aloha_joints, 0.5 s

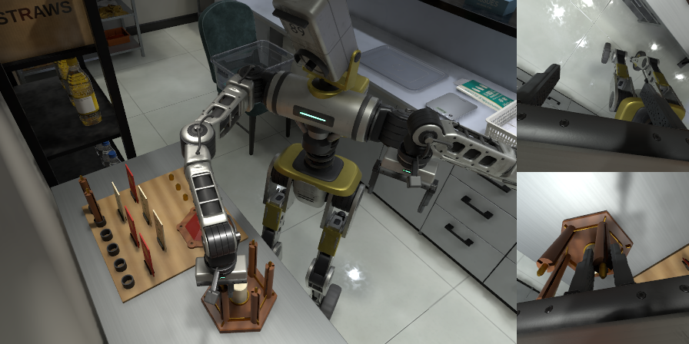R joints 88 2 -94 49 -89 85 14, 556 -13 180, 0 0 -100, 55 -83 0, 23. L joints 108 81 -69 143 125 -110 69, 220 271 354, 0 0 -100, 0 -100 0, 110. Torso joints 473. Base. Camera 925 259 1010, -65 -33 -69, -48 88 3
[1.893, 1.418, -1.204, 2.498, 2.176, -1.919, 1.200, 1.00, 1.529, 0.026, -1.647, 0.851, -1.550, 1.487, 0.238, 0.20, 0.473, 0.000, 0.000, 0.000]

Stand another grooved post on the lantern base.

[1.892, 1.418, -1.204, 2.498, 2.175, -1.918, 1.200, 1.00, 1.486, 0.010, -1.662, 0.812, -1.567, 1.448, 0.217, 0.00, 0.473, 0.000, 0.000, 0.000]
